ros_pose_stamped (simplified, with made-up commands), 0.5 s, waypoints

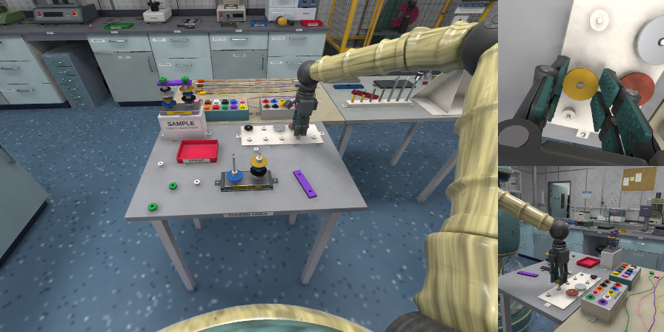R 841 -453 61, 1 0 -100, 97 -23 1, 38. Camera 131 -24 595, 70 -20 -68, -28 -96 0
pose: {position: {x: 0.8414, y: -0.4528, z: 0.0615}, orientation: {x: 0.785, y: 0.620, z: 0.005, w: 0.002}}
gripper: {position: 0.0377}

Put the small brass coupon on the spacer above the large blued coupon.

pose: {position: {x: 0.8040, y: -0.3818, z: 0.1364}, orientation: {x: 0.785, y: 0.619, z: 0.004, w: 0.003}}
gripper: {position: 0.0279}
